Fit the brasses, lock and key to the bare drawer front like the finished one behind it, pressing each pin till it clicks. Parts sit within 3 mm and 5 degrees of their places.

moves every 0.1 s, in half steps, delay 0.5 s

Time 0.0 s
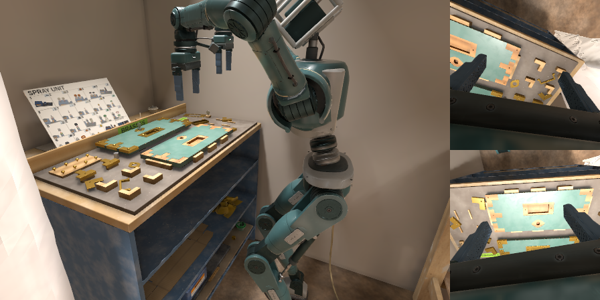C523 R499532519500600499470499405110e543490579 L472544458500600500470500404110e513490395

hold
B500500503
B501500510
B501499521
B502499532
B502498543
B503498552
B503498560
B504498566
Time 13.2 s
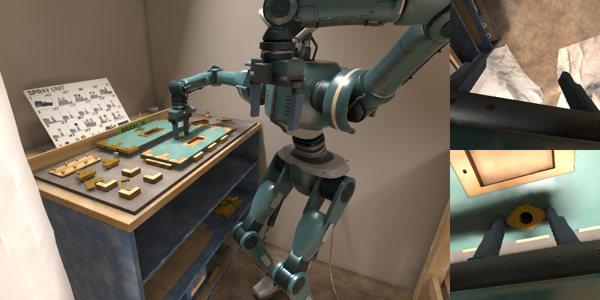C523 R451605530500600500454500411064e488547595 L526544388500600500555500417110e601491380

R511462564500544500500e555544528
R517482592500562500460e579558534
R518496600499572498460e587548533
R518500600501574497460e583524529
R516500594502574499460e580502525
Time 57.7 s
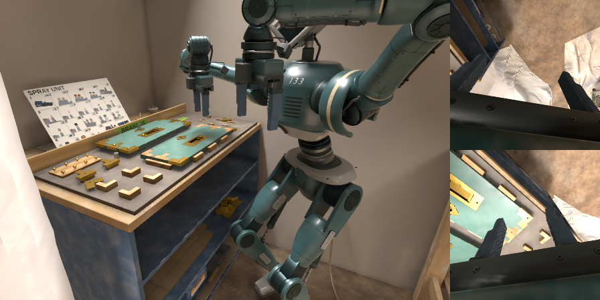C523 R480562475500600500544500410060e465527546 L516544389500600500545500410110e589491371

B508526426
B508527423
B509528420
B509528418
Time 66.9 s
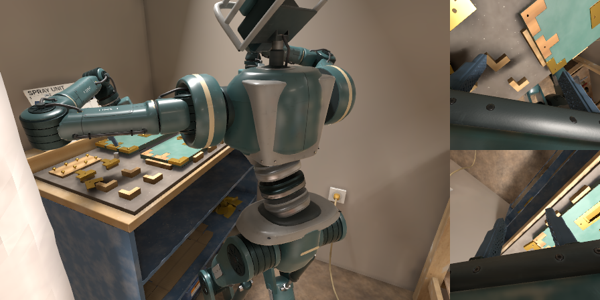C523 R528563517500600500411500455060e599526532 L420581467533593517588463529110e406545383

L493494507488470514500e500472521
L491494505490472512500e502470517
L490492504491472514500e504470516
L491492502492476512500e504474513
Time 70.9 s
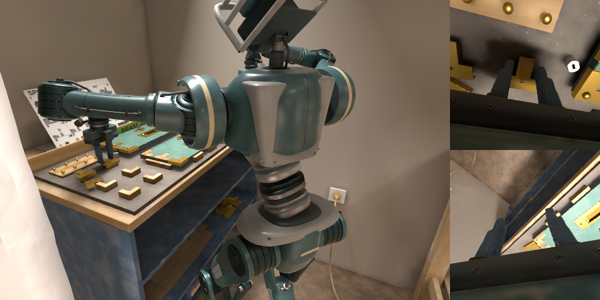C523 R528562517500600500411500455060e599526531 L389607475500600500545500589034e403536403

L507474502500508500490
L515450502499520499500
L541446503499542499500
L565456503499564499500
L576470504500574500500e503484494
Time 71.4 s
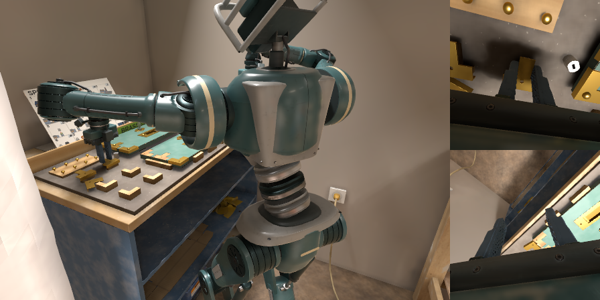C523 R528562517500600500411500455060e599526531 L389607475500600500545500589021e403536403

L578484505500574500500
L576494506499574499500
L575498505499574499500
L575498505500574497500
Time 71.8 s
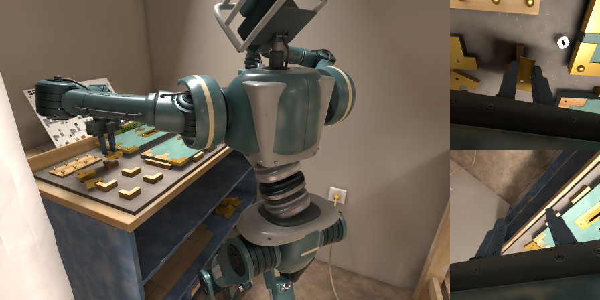C523 R528562517500600500411500455060e599526531 L397597475500600500569500572021e403534401

L576500504500574497500
L580500505499574499500
L582502504500572500500e503486533
L568514503501556499500e504486531
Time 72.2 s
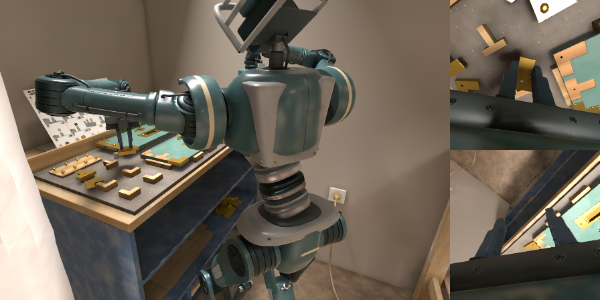C523 R528562517500600500411500455060e599526531 L411595476499600500595501532021e404532402

L548524502500536497500e502496526
L525520501499518499500
L508508500500506500500
L500500500
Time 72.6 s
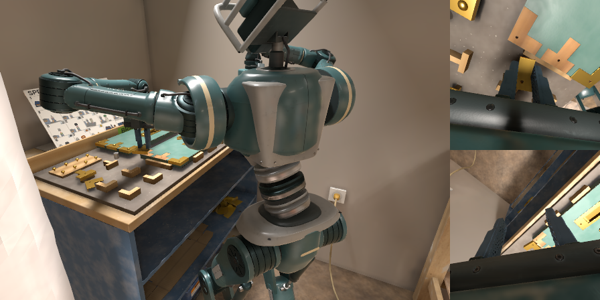C523 R528562517500600500411500455060e599526531 L428595477499600500597501477021e404531406

hold
hold
hold
L511504509
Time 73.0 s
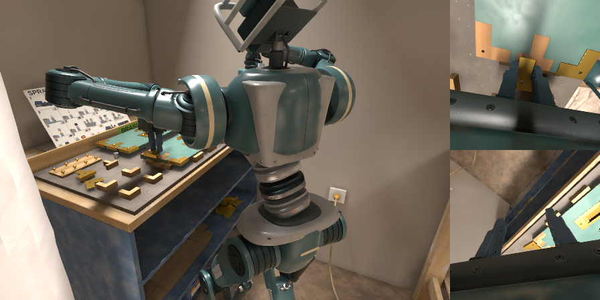C523 R528562517500600500411500455060e599526531 L437599477500600500589500455021e404530411

L523508517
L530510518
L529510517500498500500
L518512511
L507514505
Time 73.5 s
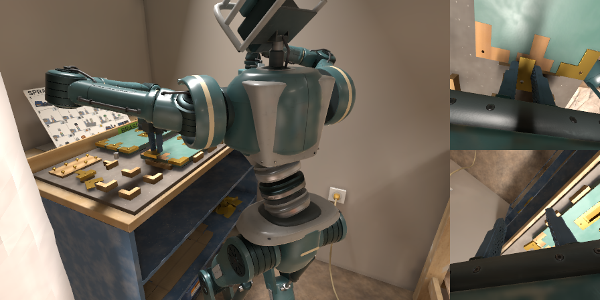C523 R528562517500600500411500455060e599526531 L437599477500600500589500455021e404530411

L501514501
L500510500
L500504503
L501502504
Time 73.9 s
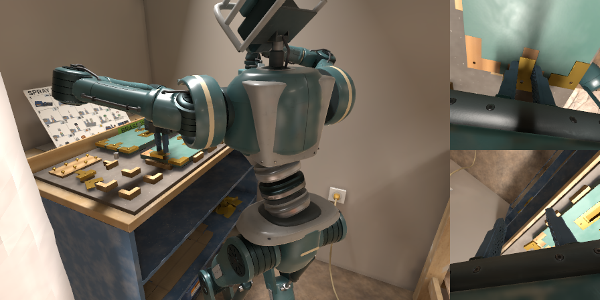C523 R528562517500600500411500455060e599526531 L442601481500600500590500455021e405529418

hold
L501502501500500500510
L501502501500500500508
hold
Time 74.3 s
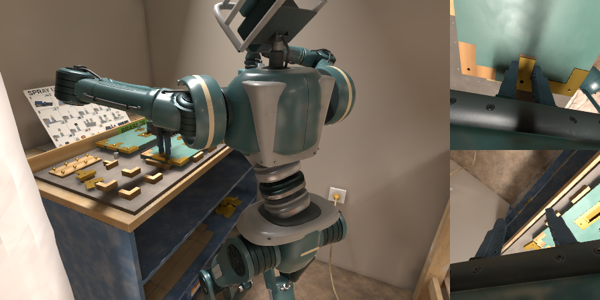C523 R528562517500600500411500455060e599526531 L443604482500600500590500456021e405530419

hold
hold
hold
L492478494500502500500
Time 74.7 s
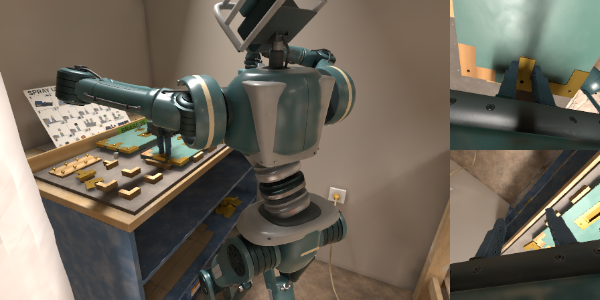C523 R528562517500600500411500455060e599526531 L443604482500600500590500456024e405530420

L480460483500506500500
L454462461500514500500
L432480440500520500508
L420492433500524500500
L418498431500528500500
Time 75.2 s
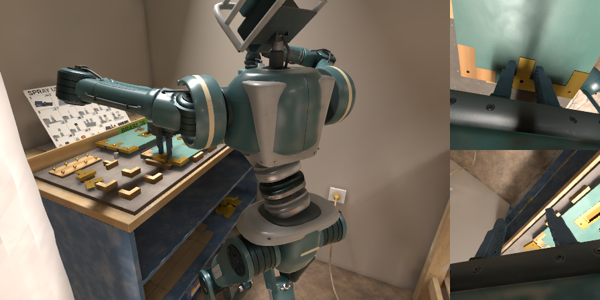C523 R528562517500600500411500455060e599526531 L443604482500600500590500455029e405530420

L418500431500530500500
L418502431499530501500
L417502432499528501500
L417500432500528500500
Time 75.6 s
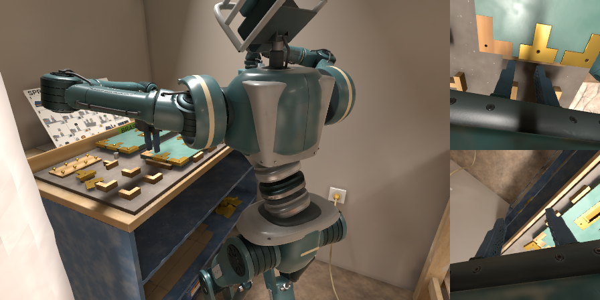C523 R528562517500600500411500455060e599526531 L432597473500600501584501446033e404532407

L417500432499526499500
L421502434497522500500e526532452
L444514454499514501500e519526467
L471522477499508501500
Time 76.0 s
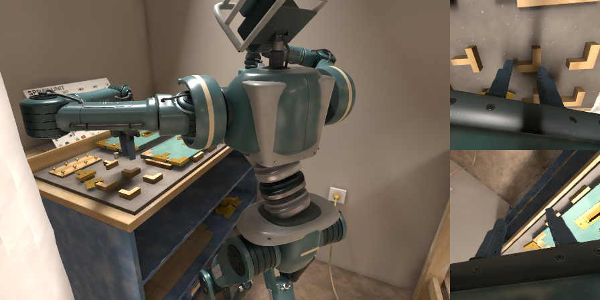C523 R528562517500600500411500455060e599526531 L414597458500600501571501429037e406540385

L490518492
hold
hold
hold
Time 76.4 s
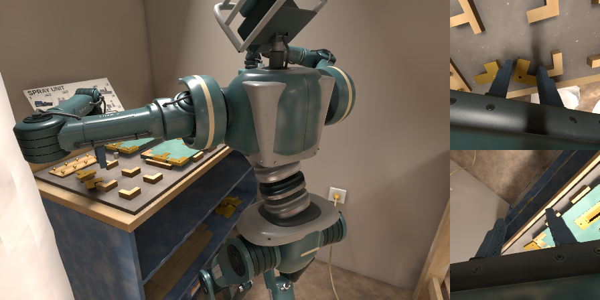C523 R528562517500600500411500455060e599526531 L396598443501600501557500418037e412549370

L499516501501500501500
L496534501
L496538498
L499532499
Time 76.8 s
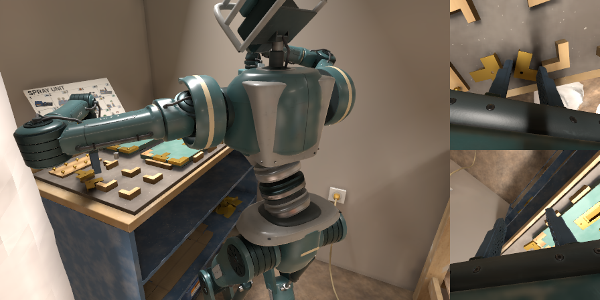C523 R528562517500600500411500455060e599526531 L395601442500600500556500417037e412549369

L500522500
L500516500
L500510500
hold
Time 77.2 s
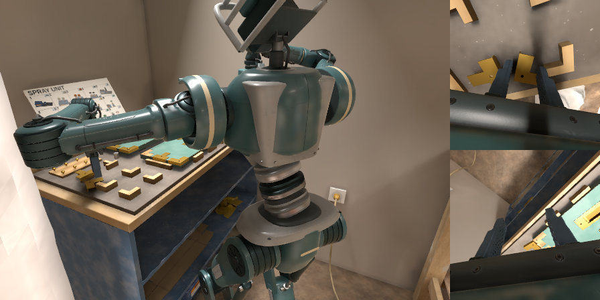C523 R528562517500600500411500455060e599526531 L394606443500600500556500417037e412549369

hold
L501500501500500500479
hold
hold
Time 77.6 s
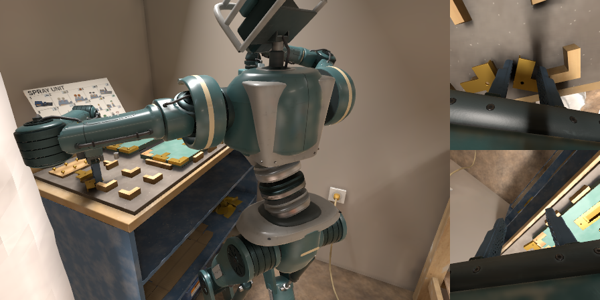C523 R528562517500600500411500455060e599526531 L394610442500600500556500417037e412549369

hold
hold
hold
L500480500500500500490
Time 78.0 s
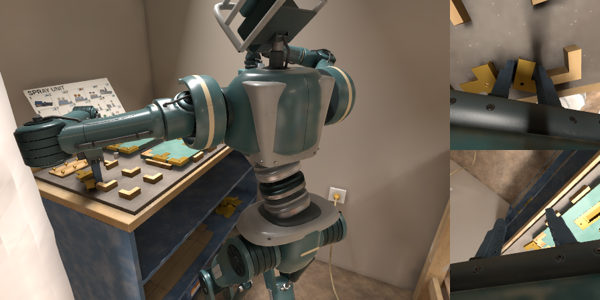C523 R528562517500600500411500455060e599526531 L394610443500600500556500417025e412549370

L501458501
L511438517500494500500
L522430536500486500500
L542446567500476500500
L558472590500468500500
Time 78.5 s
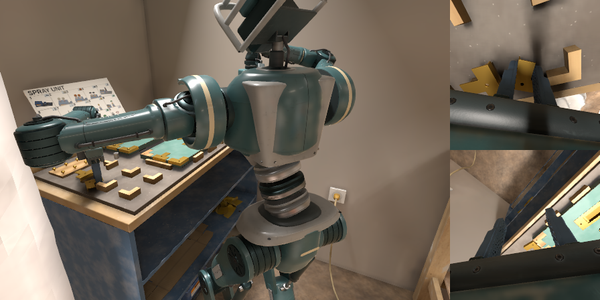C523 R528562517500600500411500455060e599526531 L395610443500600500556500417024e412549370

L566492602500464500500e470444601
L567500604500462500500
L566500602500460500500
L565502598501464499500
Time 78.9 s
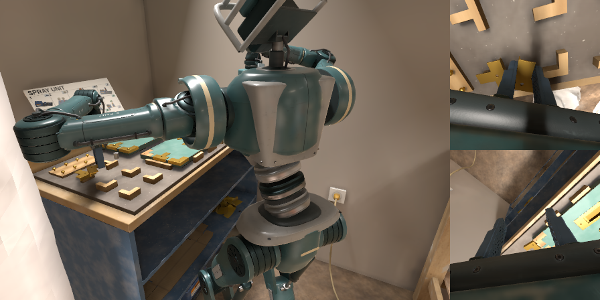C523 R528562517500600500411500455060e599526531 L399596450499600501564501423024e409545375

L550514579503474500500
L532526550503484500500
L515520522
L504508507
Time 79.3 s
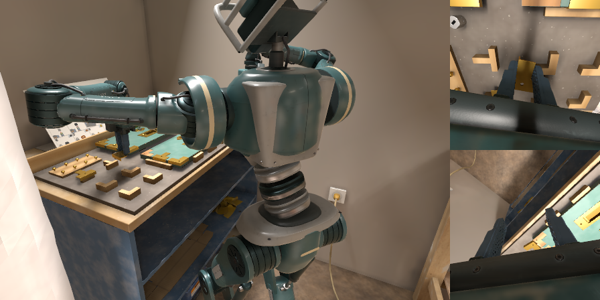C523 R528562517500600500411500455060e599526531 L412595469499600499580500440024e404536392

L500500503500500500500
hold
L500500500
L502504514
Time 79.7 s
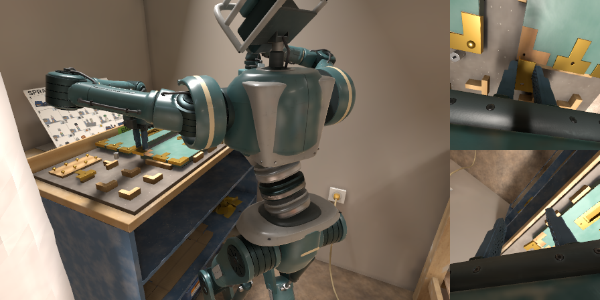C523 R528562517500600500411500455060e599526531 L422598484500600500589500455024e404531411

L506508530e504492531
L507510537e507490540
L507510534
L505514520
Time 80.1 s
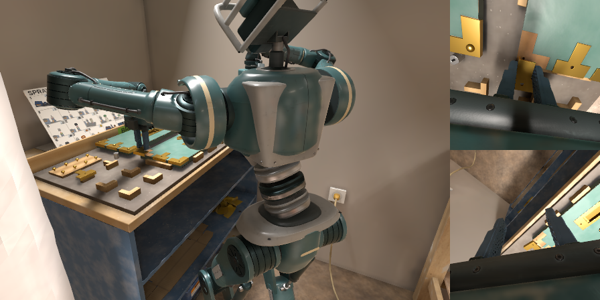C523 R528562517500600500411500455060e599526531 L422599484500600500589500455024e404531412

L504514507
L501512501
L503510500
L504506502
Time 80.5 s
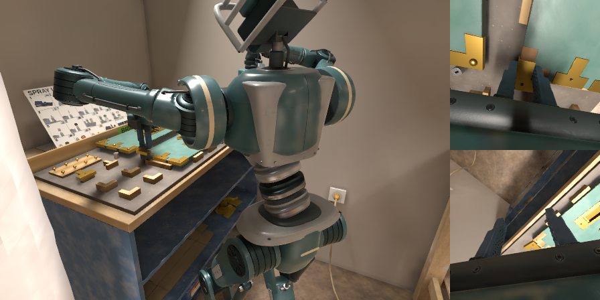C523 R528562517500600500411500455060e599526531 L423600490500600500589500455024e405530418

L506502500
L504500502
L501502501500500500510
L500502500500498500508
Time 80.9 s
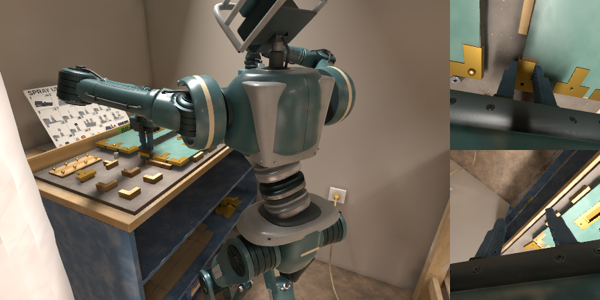C523 R528562517500600500411500455060e599526531 L424603492500600500589500455024e405531421

L500500500
L500500500500500500500
hold
L500500500
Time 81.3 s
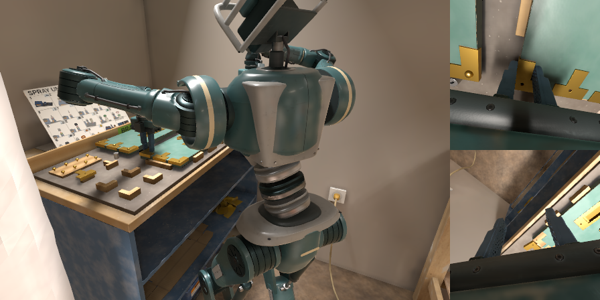C523 R528562517500600500411500455060e599526531 L425604492500600500589500455025e405531422

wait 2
L492478494
L478458488
L449458471
L421474455500500500492
L408488446
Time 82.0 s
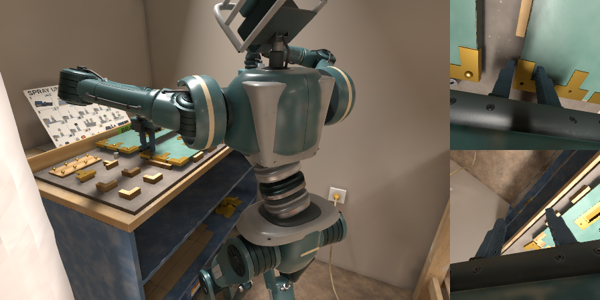C523 R528562517500600500411500455060e599526531 L425604492500600500589500455032e405531422

L405496443e496512436
L405500443e498514445
L403500445e501512450
L403502445
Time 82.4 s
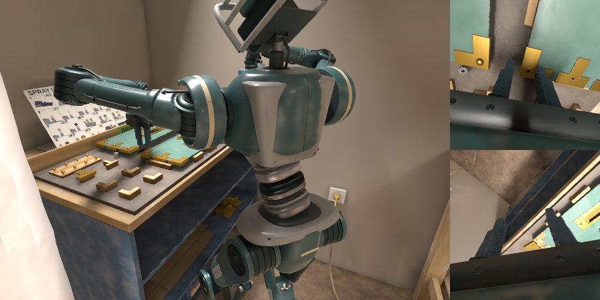C523 R528562517500600500411500455060e599526531 L419597489500600500589500455032e405530417

L405500446
L406500445
L405500443
L405500443
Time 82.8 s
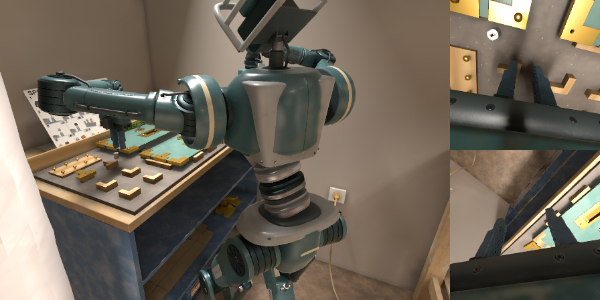C523 R528562517500600500411500455060e599526531 L399596478500600501589500455024e403533403

L409502448499500501500
L434512463
L466520480
L488516492
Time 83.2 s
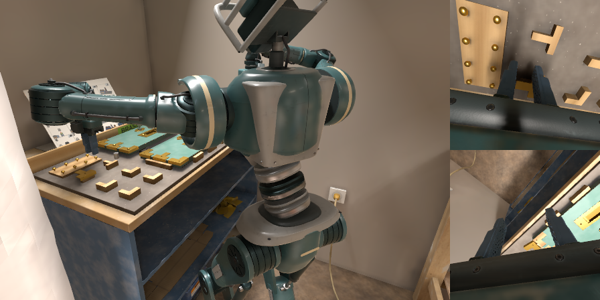C523 R528562517500600500411500455060e599526531 L379596466500600501589500455024e404536395

hold
hold
L501500501
hold
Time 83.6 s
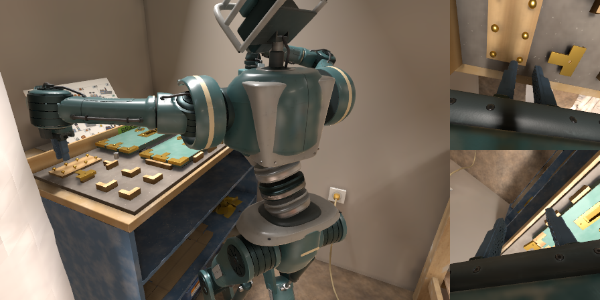C523 R528562517500600500411500455060e599526531 L361597455500600501589500455024e404538394

hold
L500518503
L500534506
L500538503
L500530500
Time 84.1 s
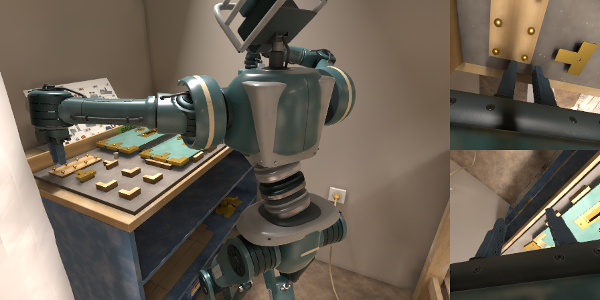C523 R528562517500600500411500455060e599526531 L359599454500600500589500455024e404538394

L500522500
L500516500e498496507
L500510500
hold
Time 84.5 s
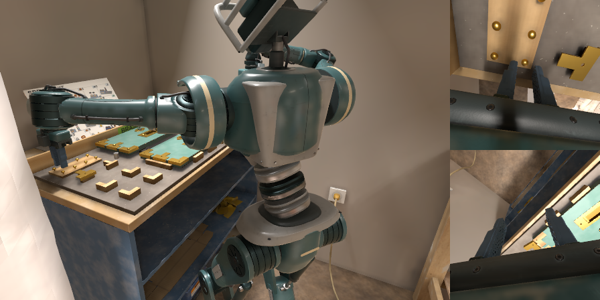C523 R528562517500600500411500455060e599526531 L359604455500600500589500455024e404539395

hold
L500500500500500500476
hold
hold
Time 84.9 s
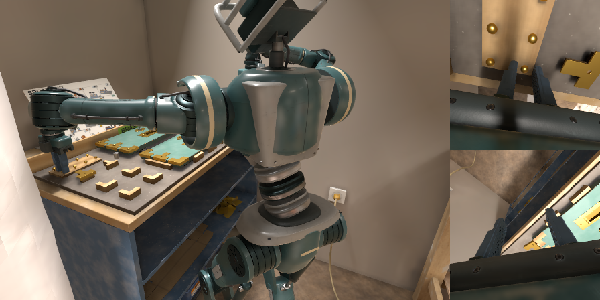C523 R528562517500600500411500455060e599526531 L359608455500600500589500455024e403539396

hold
hold
hold
hold
hold
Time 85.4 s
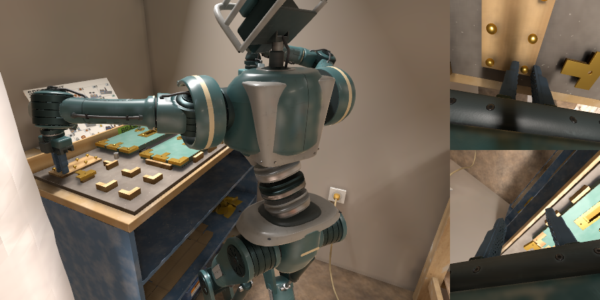C523 R528562517500600500411500455060e599526531 L359608455500600500589500455015e403539396

L500482500
L504460502
L529438506500504500500
L562432509499506499500
L590448513499508499500
L608474515500510500500
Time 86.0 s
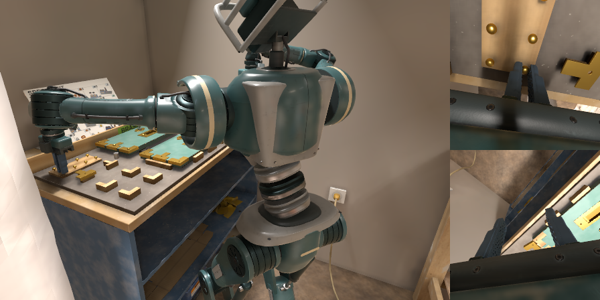C523 R528562517500600500411500455060e599526531 L359608455500600500589500455011e403539396

L617490515501512499500
L618498514500512497500
L621500514500512497500
L621502514500514497500
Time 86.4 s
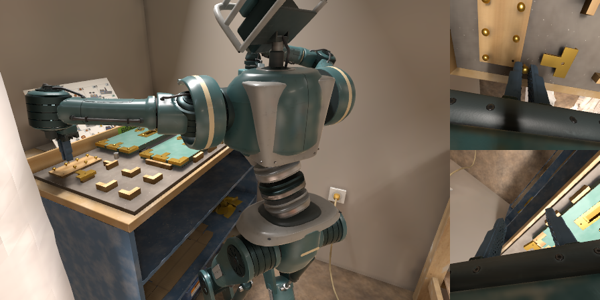C523 R528562517500600500411500455060e599526531 L368595456499600500588501452011e404538392

L620502515500514497500e498490510
L620502515499512499500e495482521
L622502516500512500500e494476535
L622502516501514499500
